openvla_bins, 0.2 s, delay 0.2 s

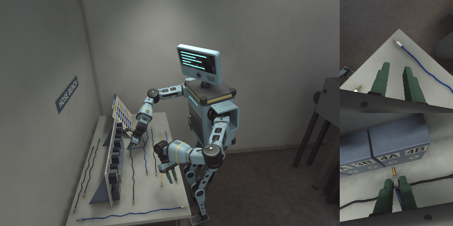R -317 270 1587, -51 79 35, -13 -48 87, 14. L 20 397 1208, 33 94 9, -78 32 -54, 25. Base. Camera 1085, 1 -87 -49

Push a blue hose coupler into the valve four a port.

121 128 127 129 128 130 0 128 128 128 128 128 128 58 128 128 128
